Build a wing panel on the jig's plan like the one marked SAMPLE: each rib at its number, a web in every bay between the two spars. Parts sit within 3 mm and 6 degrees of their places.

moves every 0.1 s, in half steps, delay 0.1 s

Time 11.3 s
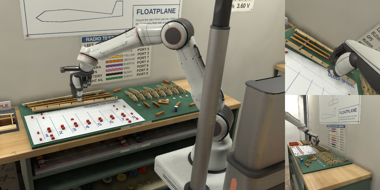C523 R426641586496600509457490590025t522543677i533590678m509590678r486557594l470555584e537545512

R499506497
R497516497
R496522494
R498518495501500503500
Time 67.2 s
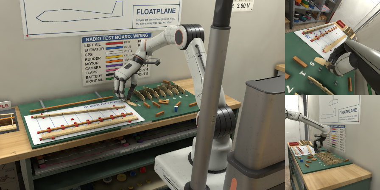C523 R485650606495600495423493437011t522548677i534580678m509579678r486557594l470555584e553554546

Rt500508498r500500496
R501500498i500499500r500500496l501501497
R501496498r500500496l500501497
R499492497
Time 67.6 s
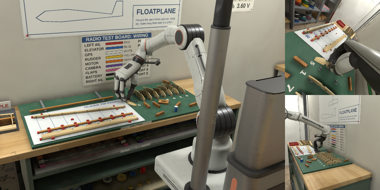C523 R485650606495600495423493437008t521550677i533578677m509581678r486557587l470557579e553555546

R501488498r499501497l500501497
R501484498
R503484499
R501488498r500502499
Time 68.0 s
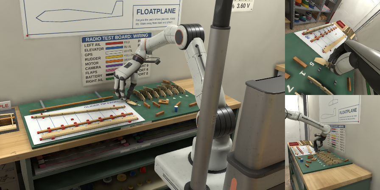C523 R485647606495600495423493437008t521550677i533579677m509581678r486558585l469558576e553554545

hold
hold
hold
R506486502
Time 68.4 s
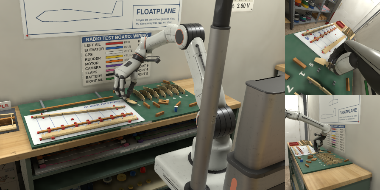C523 R485647606495600495423493437008t521550677i533579677m509581678r486560584l469558576e553554545

R510474508499504502500
R522474521497514503500
R532486530492524504500
R535496538492530505500
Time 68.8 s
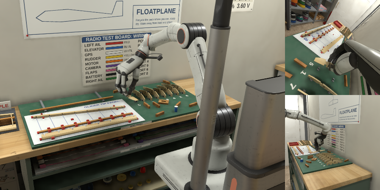C523 R490642612492599492415489448008t521550676i533579677m509581678r486560584l469558576e556553546

R536504536494528506500
R528510527496518505500
R519516518
R510512508
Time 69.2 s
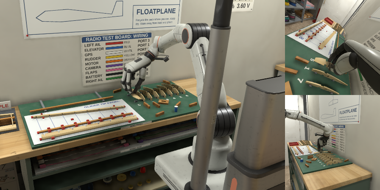C523 R495645617488599490411485458008t521550676i533579677m509581678r486560584l469558576e560554548

hold
hold
hold
R501500498
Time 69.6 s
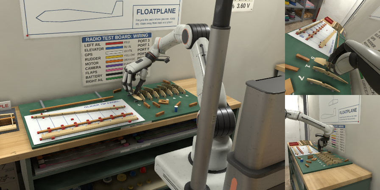C523 R495645617488599491411485458008t521550676i533579677m509581678r486560584l469558576e560554548

R501502498
R501506498
R501506498
R501506498
